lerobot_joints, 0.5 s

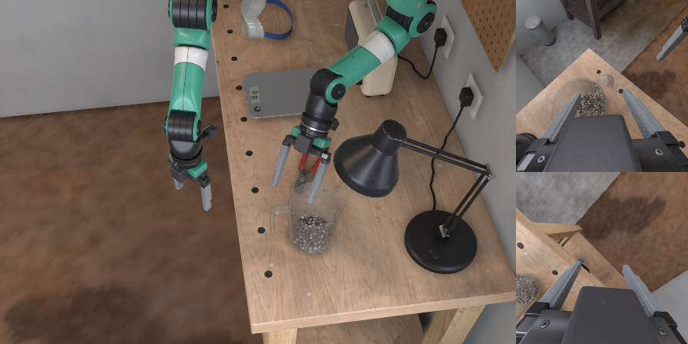R joints -33 42 13 0 -55 33, 335 20 102, 0 0 -100, 0 -100 0, 80. L joints -11 -37 114 161 45 -153, 208 215 168, 58 12 -81, 13 -99 -6, 80. Torso joints 595. Base. Camera 905 721 1376, -45 -40 -80, -66 75 0
{"right_j1.pos": -33.2, "right_j2.pos": 41.9, "right_j3.pos": 13.2, "right_j4.pos": 0.1, "right_j5.pos": -55.1, "right_j6.pos": 33.2, "right_grip.pos": 100, "left_j1.pos": -11.4, "left_j2.pos": -36.6, "left_j3.pos": 114.3, "left_j4.pos": 161.1, "left_j5.pos": 45.4, "left_j6.pos": -152.9, "left_grip.pos": 100, "t1.pos": 594.6, "forward.pos": 0.0, "left.pos": 0.0, "turn_left.pos": 0.0}

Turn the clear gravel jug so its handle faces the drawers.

{"right_j1.pos": -33.3, "right_j2.pos": 41.9, "right_j3.pos": 13.2, "right_j4.pos": 0.0, "right_j5.pos": -55.1, "right_j6.pos": 33.3, "right_grip.pos": 100, "left_j1.pos": -14.2, "left_j2.pos": -38.2, "left_j3.pos": 129.8, "left_j4.pos": 162.0, "left_j5.pos": 61.6, "left_j6.pos": -153.0, "left_grip.pos": 100, "t1.pos": 594.6, "forward.pos": 0.0, "left.pos": -0.1, "turn_left.pos": 0.0}
